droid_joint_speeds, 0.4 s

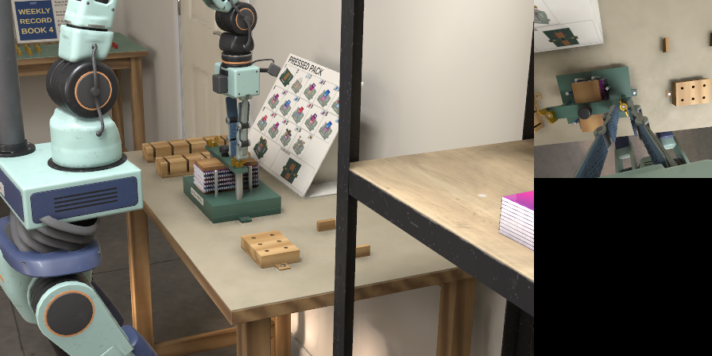R joints -5 10 0 131 0 39 5, 374 34 156, 1 1 -100, 1 -100 -1, 22. Torso joints 361. Camera -421 -1491 662, 47 82 -32, 87 -49 0

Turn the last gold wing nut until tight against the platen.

[0.01, 0.03, 0.00, 0.03, 0.00, -0.07, -0.04, 0.84, 0.000]
